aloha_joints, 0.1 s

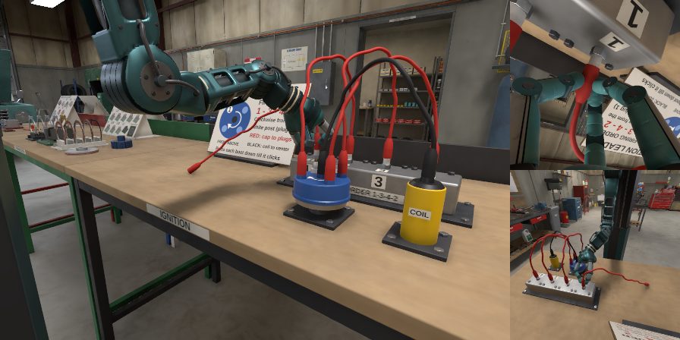R joints -24 5 96 -40 -55 -70, 562 174 126, 64 44 -63, -55 84 3, 7, tips 0 -23 150, 4 2 152, -6 3 153. Torso joints 819. Base. Camera 103 -427 234, 42 87 -25, 90 -43 0
[-0.415, 0.084, 1.679, -0.690, -0.953, -1.217, 0.04, 0.000, -0.023, 0.150, 0.004, 0.002, 0.152, -0.006, 0.003, 0.153, 0.819, 0.000, 0.000, 0.000]

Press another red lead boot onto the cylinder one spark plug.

[-0.410, 0.095, 1.650, -0.680, -0.955, -1.227, 0.23, 0.000, 0.003, 0.136, -0.031, -0.018, 0.116, 0.031, -0.019, 0.115, 0.818, 0.000, 0.000, 0.000]
